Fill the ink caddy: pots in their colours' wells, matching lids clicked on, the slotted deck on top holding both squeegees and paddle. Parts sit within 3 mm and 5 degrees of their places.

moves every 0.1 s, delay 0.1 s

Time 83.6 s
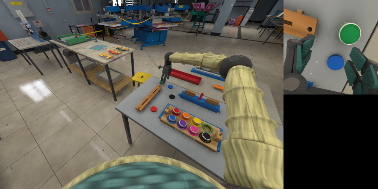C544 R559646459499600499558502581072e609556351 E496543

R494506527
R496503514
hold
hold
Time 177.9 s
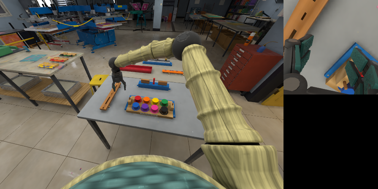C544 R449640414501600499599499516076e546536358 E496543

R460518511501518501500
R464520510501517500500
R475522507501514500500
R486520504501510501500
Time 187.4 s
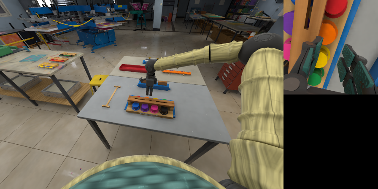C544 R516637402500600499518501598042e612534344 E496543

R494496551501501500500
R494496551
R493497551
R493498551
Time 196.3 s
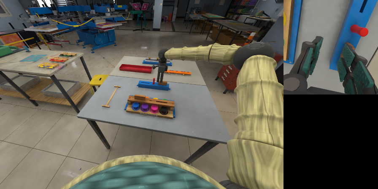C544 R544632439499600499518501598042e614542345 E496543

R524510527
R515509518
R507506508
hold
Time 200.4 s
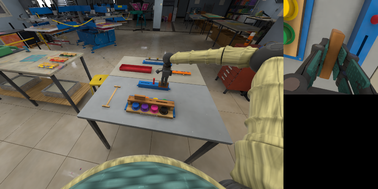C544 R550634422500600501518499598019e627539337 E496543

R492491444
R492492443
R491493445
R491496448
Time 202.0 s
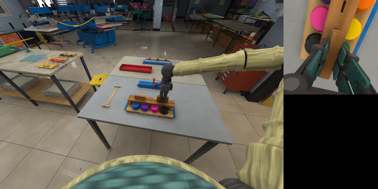C544 R541636379500600500518500598019e639533324 E496543

R499509500
R499503500
hold
hold
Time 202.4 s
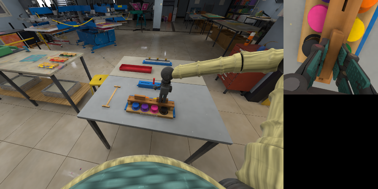C544 R541640379500600500518500598019e638535326 E496543

R500501499500500500514
hold
hold
hold
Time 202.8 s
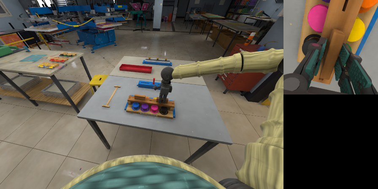C544 R541640379500600500518500598033e638535326 E496543

hold
hold
R499486500e502498497
R499474501
R499472505
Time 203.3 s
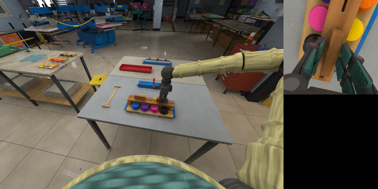C544 R541636379500600500518500598033e639535325 E496543

R498479512500500500506
R496487528
R494492543
R493495550
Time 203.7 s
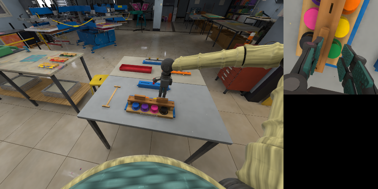C544 R540628388500600500518500598039e637531325 E496543

R493496552
R493497552
R493498552
R493498553
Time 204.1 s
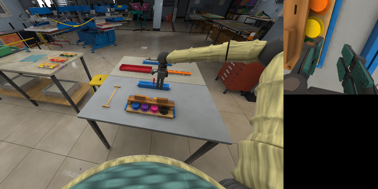C544 R537627410500600499518501598039e626532335 E496543

R493499553
R493500552
R493501552
R493503552
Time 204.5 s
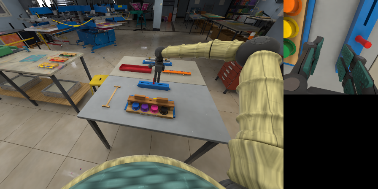C544 R534627433499600499518501598039e613537344 E496543

R494504548
R495506537
R497506525
R498504512
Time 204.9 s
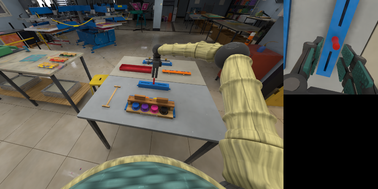C544 R532629451499600499518501598039e598544353 E496543

hold
R500500500
hold
hold
hold
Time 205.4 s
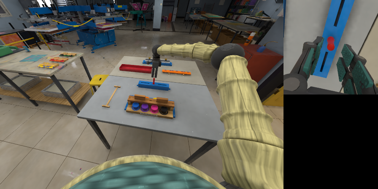C544 R531630453500600500518500598039e596545354 E496543

R500507500
R501516500
R501525500
R500529500
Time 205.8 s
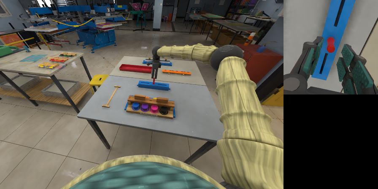C544 R532634453500600500518500598039e596547355 E496543

R500525500
R499518499
R499509499
hold
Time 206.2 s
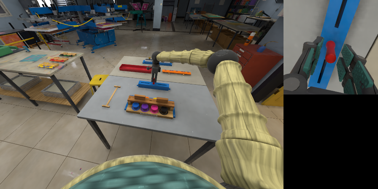C544 R532644453500600500518500598039e595552356 E496543

hold
R500499500500500499472
hold
hold
hold
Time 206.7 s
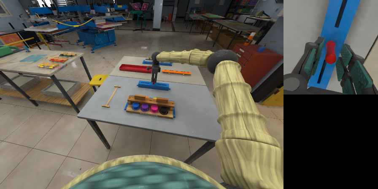C544 R532644453500600500518500598025e595552356 E496543

hold
hold
R499485499500500500493
R499470499500500500493
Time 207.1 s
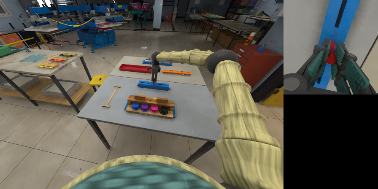C544 R532644453500600500518500598014e595552356 E496543

R499462499500500501493
R499464496
R497472484500500500500
R494480469
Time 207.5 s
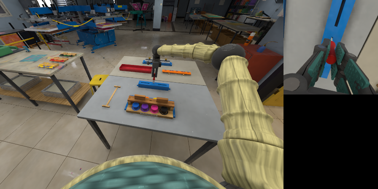C544 R531629452500600500518500598013e596546354 E496543

R492484456
R490485449
R489489446
R489491447
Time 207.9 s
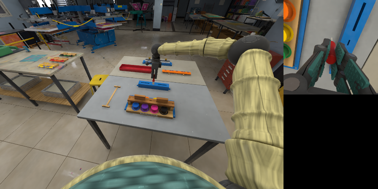C544 R528622433500600501518499598013e606536347 E496543

R489493446
R489493446
R489495446
R488496446
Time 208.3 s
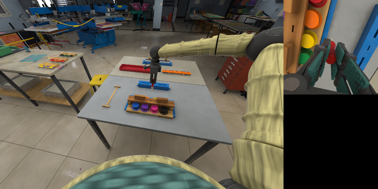C544 R523619410500600501518499598013e615529340 E496543

R489498447
R490500450
R492503460
R494505473
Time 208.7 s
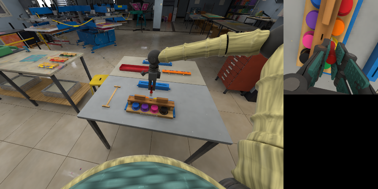C544 R519618388500600501518499598013e620524334 E496543

R497504487
hold
hold
R499500500
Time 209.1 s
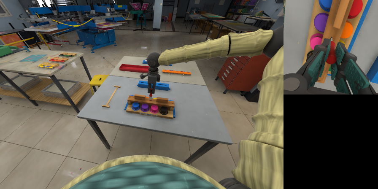C544 R518620383500600500518500598013e621523333 E496543

hold
hold
R499501500
hold
R499500500
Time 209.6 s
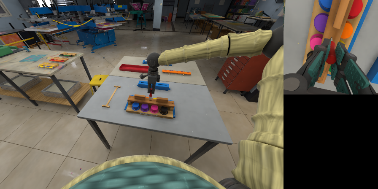C544 R518620383500600500518500598013e621523333 E496543

hold
hold
R501503500
R502506500500499500500
R502510500
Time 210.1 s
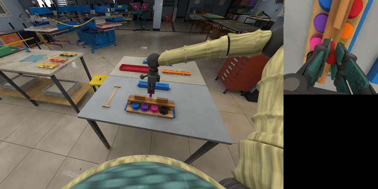C544 R518621383500600500518500598013e621523334 E496543

R501512500
R500514500
R499515500
R499515499
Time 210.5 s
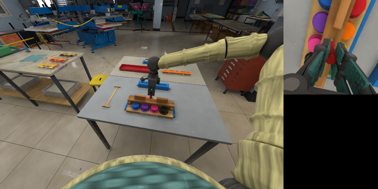C544 R519626383500600500517500598013e621525335 E496543

R500514500
R500513500
R500512500
R499508499
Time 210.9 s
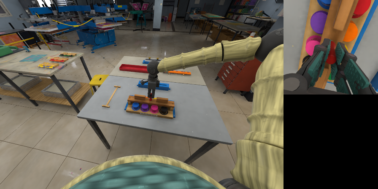C544 R519632383500600500517500598013e620528336 E496543

hold
R500499500
hold
hold
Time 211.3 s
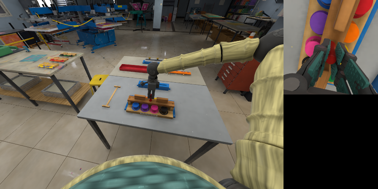C544 R519634383500600500517500598013e620529337 E496543

hold
hold
R500499500
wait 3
R500500500500500500521
hold
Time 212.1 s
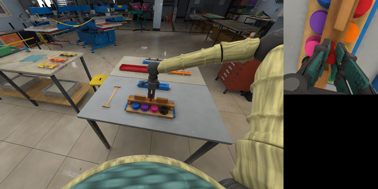C544 R519634383500600500517500598013e620529337 E496543

hold
hold
hold
hold
R499487499
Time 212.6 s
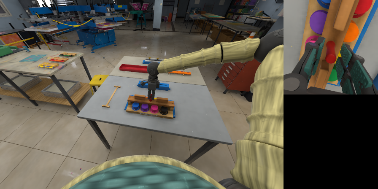C544 R519634384500600500517500598034e620529337 E496543

R499474499
R498468498e503490493
R494470497500500500540
R484470495500500500540
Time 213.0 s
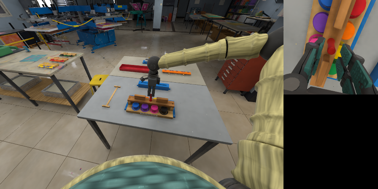C544 R518623383500600500517500598035e621525335 E496543

R474467492500500500540
R467466488500500499540
R466470487500500499531
R471481490
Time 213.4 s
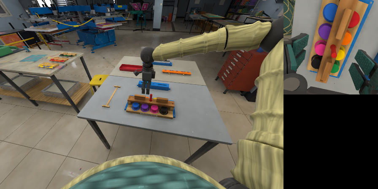C544 R507610379500600500517500598102e615518334 E496543

R479493493
R490500496
hold
hold
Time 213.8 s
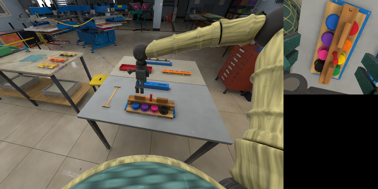C544 R500606377501600500517500598111e608514336 E496543

hold
hold
hold
hold
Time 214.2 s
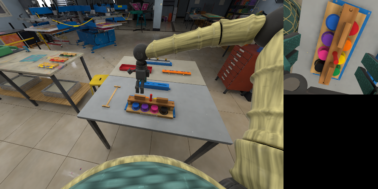C544 R500606377500600500517500598111e608514336 E496543

hold
hold
hold
hold
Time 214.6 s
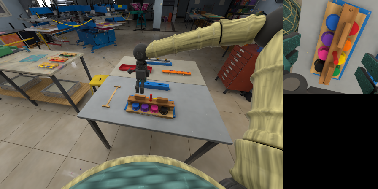C544 R500606377500600500517500598111e608514336 E496543

done
